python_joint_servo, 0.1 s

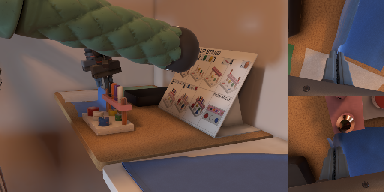R joints 75 -7 -92 94 -116 93 10, 571 364 89, 20 1 -98, -98 -2 -20, 2. L joints 46 91 -62 122 74 -67 -53, 577 560 90, 20 0 -98, -98 -3 -20, 2. Torso joints 682. Base. Camera 203 -849 354, 38 90 -22, 92 -39 0
right.servo_j([1.316, -0.119, -1.598, 1.649, -2.026, 1.618, 0.167])
right.gripper.move(0.002)
left.servo_j([0.796, 1.582, -1.078, 2.135, 1.292, -1.165, -0.926])
left.gripper.move(0.002)
torso.move(0.682)
base.move(0.000, 0.000, 0.000)

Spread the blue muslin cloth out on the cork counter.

right.servo_j([1.319, -0.123, -1.607, 1.657, -2.039, 1.622, 0.180])
left.servo_j([0.790, 1.594, -1.083, 2.146, 1.276, -1.137, -0.917])
base.move(0.000, 0.000, -0.001)
